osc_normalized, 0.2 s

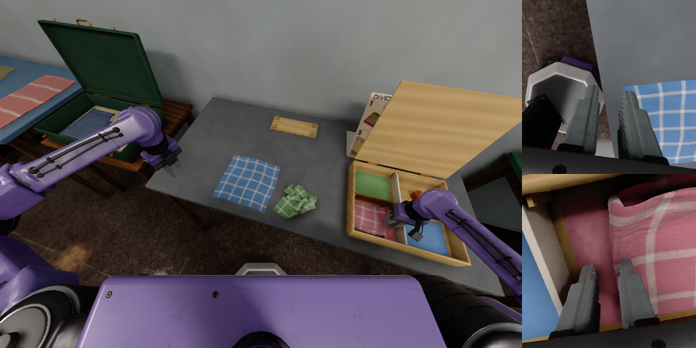R 326 -504 30, 2 5 -100, 30 95 5, 22. L 460 300 202, 0 0 -100, 81 -59 0, 22. Base. Head 0 57. Camera 120 0 709, 54 0 -84, 0 -100 0

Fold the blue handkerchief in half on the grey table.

[0.006, -0.008, 0.074, -0.088, 0.021, 0.000, 0.53, 0.000, 0.000, 0.000, 0.000, 0.000, 0.000, 0.53, 0.000, 0.000, 0.000, 0.000, 0.000]
